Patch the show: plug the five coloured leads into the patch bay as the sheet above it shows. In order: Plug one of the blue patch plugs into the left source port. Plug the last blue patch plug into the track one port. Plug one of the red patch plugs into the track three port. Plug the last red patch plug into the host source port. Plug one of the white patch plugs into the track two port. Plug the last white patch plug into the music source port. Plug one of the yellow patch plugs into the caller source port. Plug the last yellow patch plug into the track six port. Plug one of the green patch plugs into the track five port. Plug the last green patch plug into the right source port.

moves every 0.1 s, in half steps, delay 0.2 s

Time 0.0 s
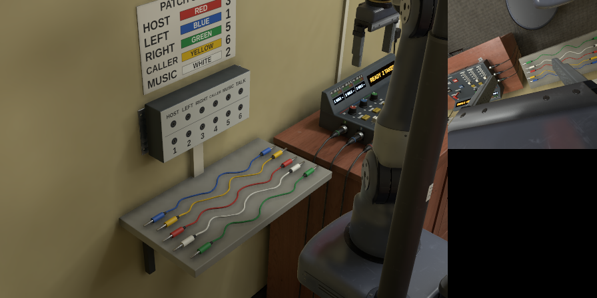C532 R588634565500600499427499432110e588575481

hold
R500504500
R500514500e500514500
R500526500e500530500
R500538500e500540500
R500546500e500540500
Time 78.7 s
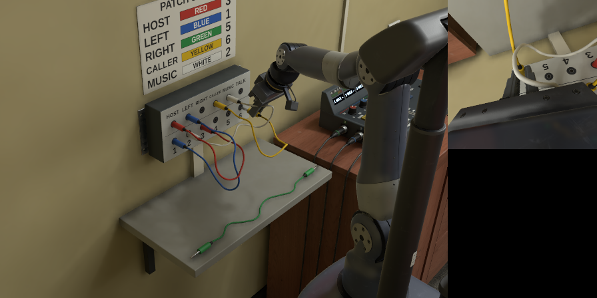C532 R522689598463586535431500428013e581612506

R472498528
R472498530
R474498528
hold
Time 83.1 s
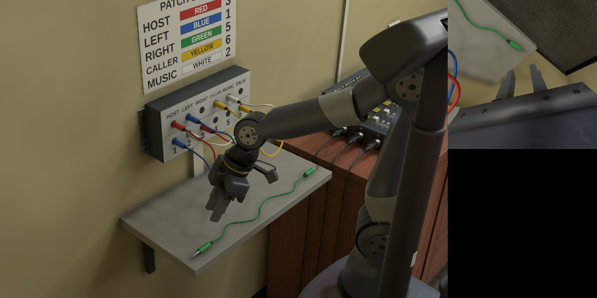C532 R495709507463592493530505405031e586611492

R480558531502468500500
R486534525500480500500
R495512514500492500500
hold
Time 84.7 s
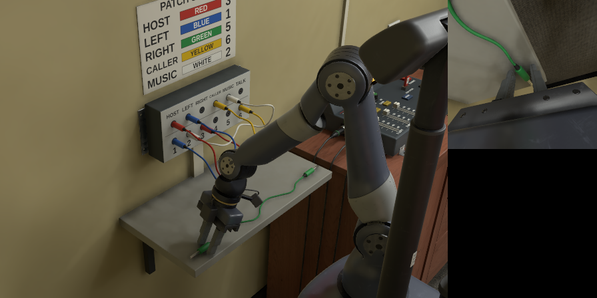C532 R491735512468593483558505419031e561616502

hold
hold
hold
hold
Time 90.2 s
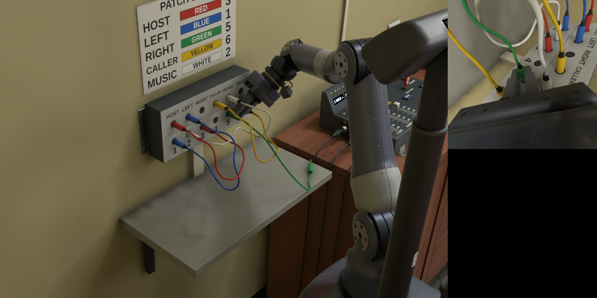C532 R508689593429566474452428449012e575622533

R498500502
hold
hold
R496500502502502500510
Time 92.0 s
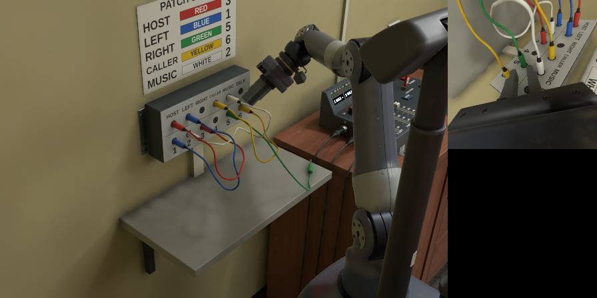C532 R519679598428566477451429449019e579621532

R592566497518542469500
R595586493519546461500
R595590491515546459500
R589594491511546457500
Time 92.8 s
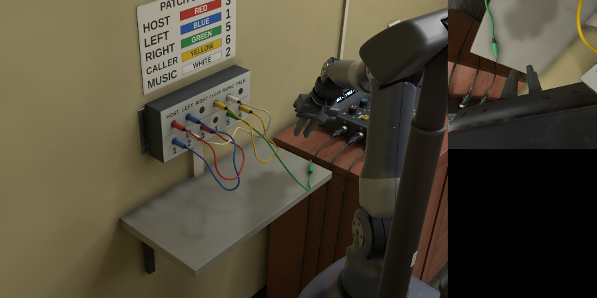C532 R557709598474593525404477484019e585613511

R523574494498536478500
R513548493499524490500
R506522496500510496500
hold
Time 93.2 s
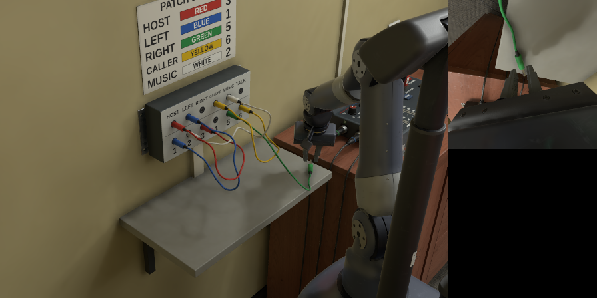C532 R564727596503596527401499512019e581615518

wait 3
R500498500500500500505
hold
hold
R500500498
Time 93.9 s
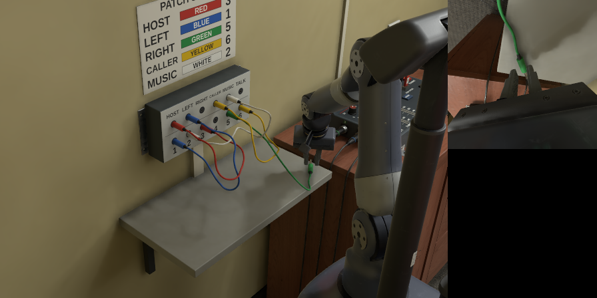C532 R564729596504596528401500515019e580616520

R500508498
R498522498500502500500
R498530498
R498528498
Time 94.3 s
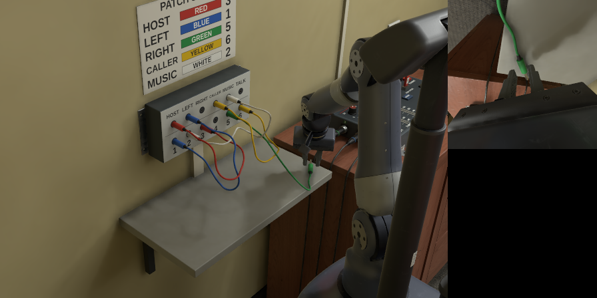C532 R564730596504596528401500515024e580616520

R500520500
hold
hold
R500500498
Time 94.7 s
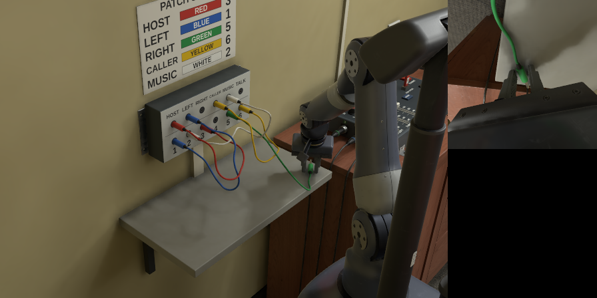C532 R564735595505596527401500515024e578617524

hold
R500500500500500500475
hold
hold
R502498498
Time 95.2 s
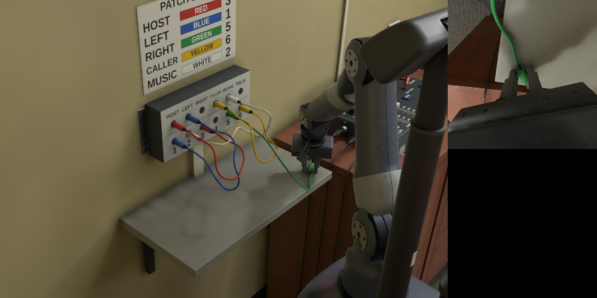C532 R564735595505596527401500515017e578617524

hold
hold
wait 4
R500488500
R500470500
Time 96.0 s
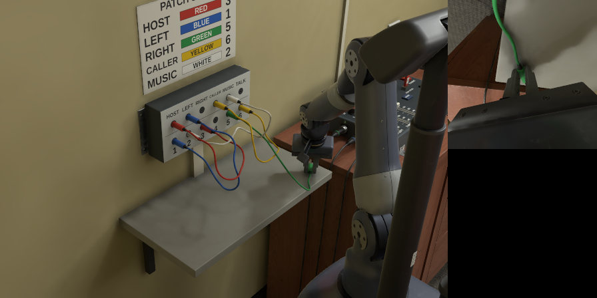C532 R564735595505596527401500515013e578617524

R503446488500498500500
R506426468500494500500
R500412448500486500500
R487406433500480500500
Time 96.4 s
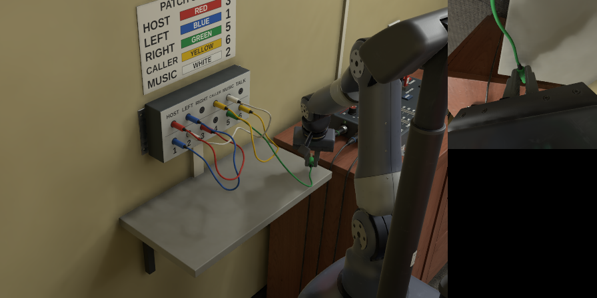C532 R564727594504596528401500514013e580615519

R473404426498476500500
R461406427498474500500
R451408428500470500500
R445412430500470500500
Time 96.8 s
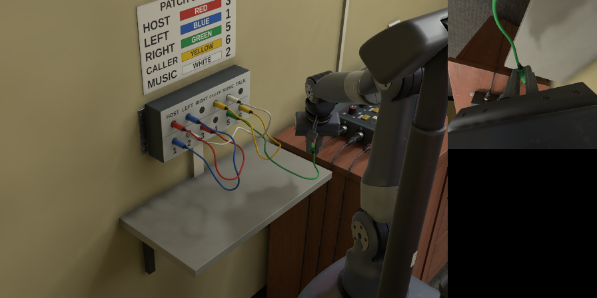C532 R561707579500596528400500499013e586611496

R439416429500470500500
R433420427498470500500
R425424428498468502500
R419430432500468502500
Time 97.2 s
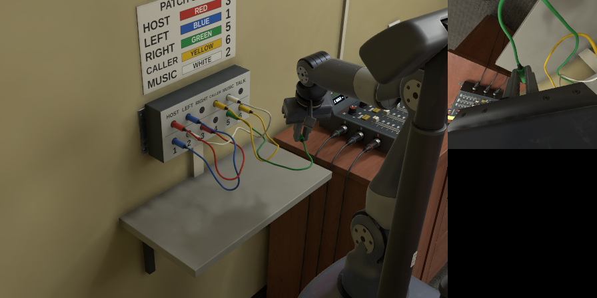C532 R549688564494596528403501477013e595612479

R408438445500464500500
R394446468500460500500
R387466504498460502500
R389488540500460502500
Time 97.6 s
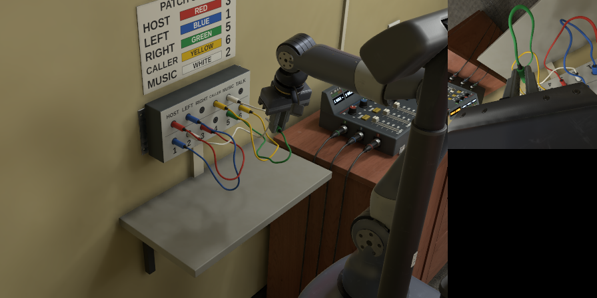C532 R531673550487596526412501453013e602612478

R401508563500464502500
R414526572500472502500
R433532563502484502500
R452528549502494500500
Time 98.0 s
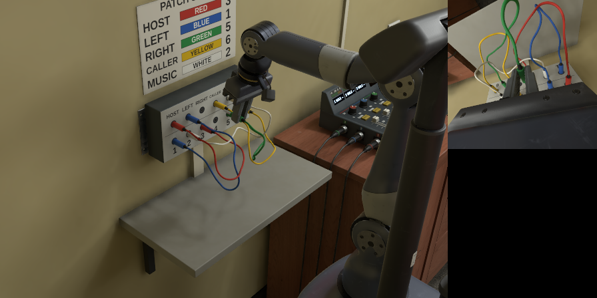C532 R508671558480596521428500430013e588611492

R472518530
hold
R498502504
R502500500
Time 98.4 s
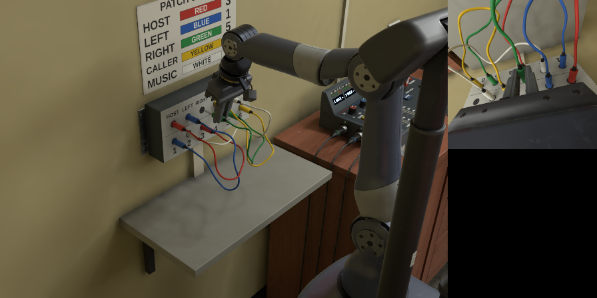C532 R499677567479596520432501427013e576612501

hold
hold
R498502506498498502500
R493502514
R487502519
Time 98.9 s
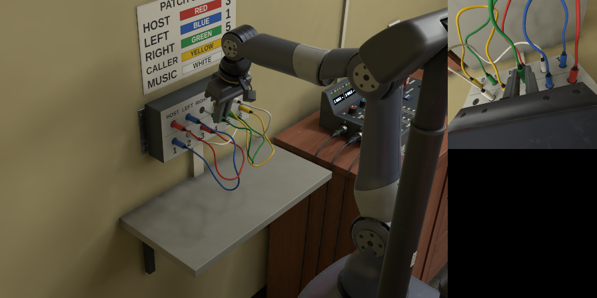C532 R499677567479596520431501427013e576612502

R483500519
R476500522
R474500526
R474500526
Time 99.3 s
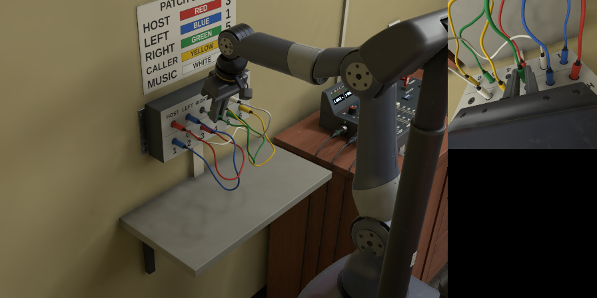C532 R496678571478596519432499427013e572613505

R474500526
R480500521
hold
R491500509
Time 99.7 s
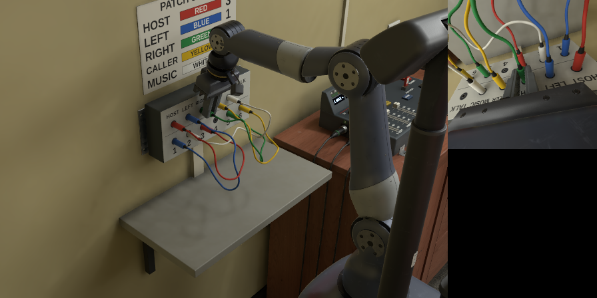C532 R492677575480596518432499427013e567615510

R498500504
hold
R498500504
hold
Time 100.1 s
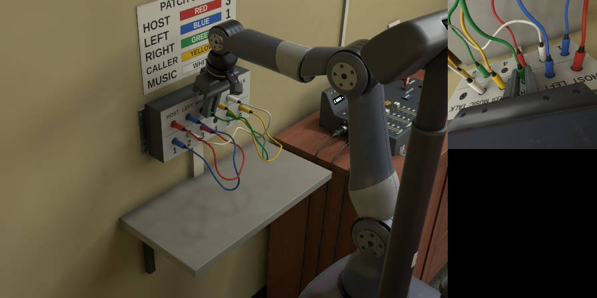C532 R492677575480596518432499427013e567615509

hold
R498500504502500502517
hold
hold
hold
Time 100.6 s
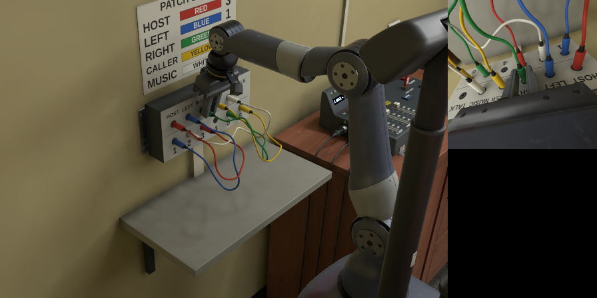C532 R491677575479596519432499427020e567615509

hold
hold
hold
hold
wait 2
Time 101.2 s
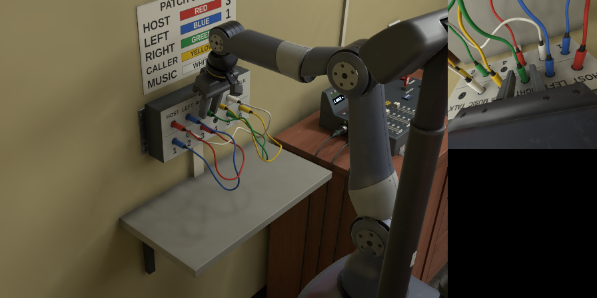C532 R491678575478596519432499427030e568615509

R506490494
R515472485
R534460468
R556456448
R573458433
R580462426
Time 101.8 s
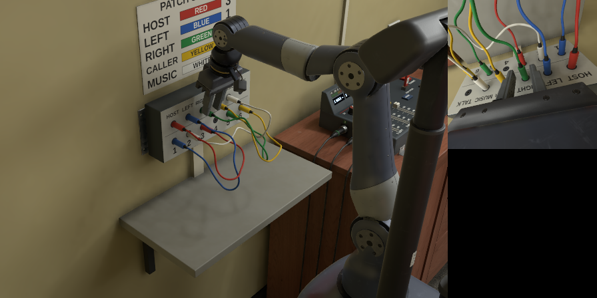C532 R495673572478596519432499427030e572613506

R582466422
R582468424
R573472433
R558478446
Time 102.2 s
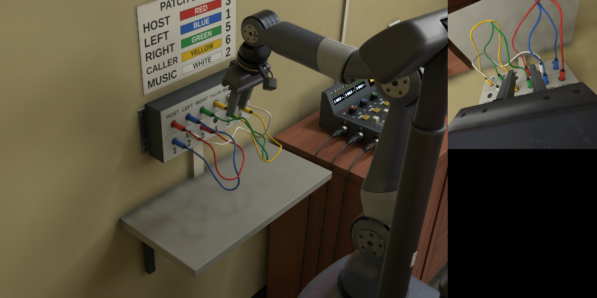C532 R511665556478596519432499427030e589611491

R539486463
R517492485
R502498498
hold
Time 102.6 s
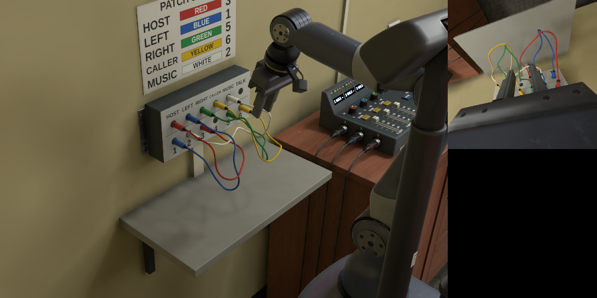C532 R524660544478596519432499427030e602612480

hold
hold
hold
hold
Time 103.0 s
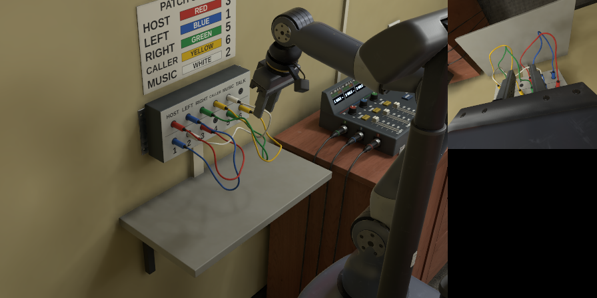C532 R524659544478596519432499427030e602612480

hold
hold
hold
hold
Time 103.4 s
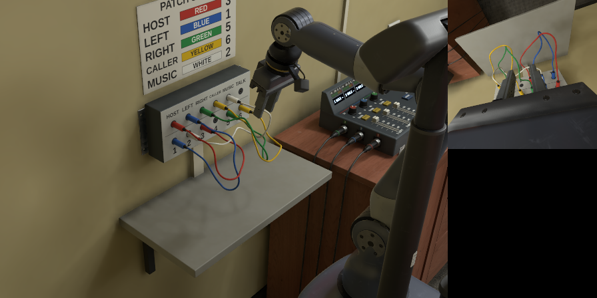C532 R524659544478596519432499427030e602612480

hold
hold
hold
hold
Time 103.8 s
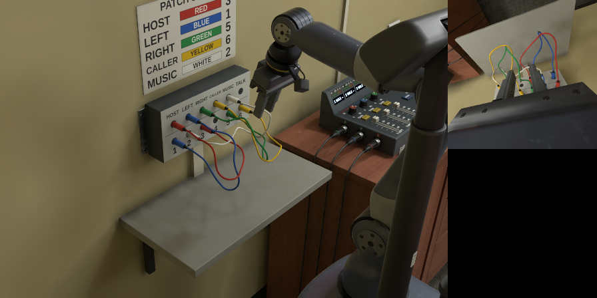C532 R524659544478596519432499427030e602612480

done
